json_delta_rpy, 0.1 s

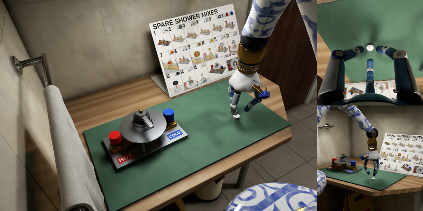R 471 -195 59, 1 0 -100, 64 77 1, 35, tips 0 -25 147, 22 12 147, -22 13 147. Camera 76 300 566, 69 -34 -64, -48 -87 -6

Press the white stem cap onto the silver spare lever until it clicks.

{"arm": {"grip": 0.25}}
